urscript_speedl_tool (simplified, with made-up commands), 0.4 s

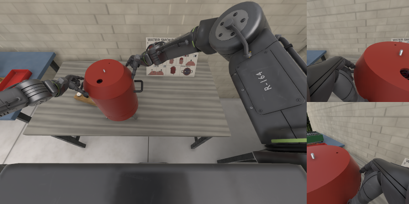R -125 461 465, -55 80 -24, -42 -1 91, 57, tips 10 -9 104, 10 84 105, 5 37 57, -8 34 51, -18 33 46. L -326 462 365, 52 82 25, 44 0 -90, 62, tips 12 10 103, 13 -92 102, 5 -37 63, -8 -33 56, -18 -33 50. Base. Head 0 59. Camera 816, 0 86 51, 100 0 0

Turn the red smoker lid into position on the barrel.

right: speedl(in_tool([0.000, 0.037, 0.002, 0.23, -0.01, -0.29]), a=5)
right: rq_move(82)
right: set_thumb([0.002, -0.003, -0.001])
right: set_index([0.002, 0.006, -0.002])
right: set_middle([0.000, 0.000, 0.002])
right: set_ring([-0.001, 0.001, 0.005])
right: set_little([0.000, -0.002, 0.002])
left: speedl(in_tool([0.005, 0.040, -0.001, 0.22, 0.02, -0.30]), a=5)
left: rq_move(115)
left: set_thumb([0.004, 0.000, 0.001])
left: set_index([0.001, 0.009, 0.001])
left: set_middle([0.000, 0.000, 0.000])
left: set_ring([0.000, 0.000, 0.000])
left: set_little([0.000, 0.000, 0.000])
set_base([0.000, 0.000, 0.000])
set_head([0.00, 0.00])
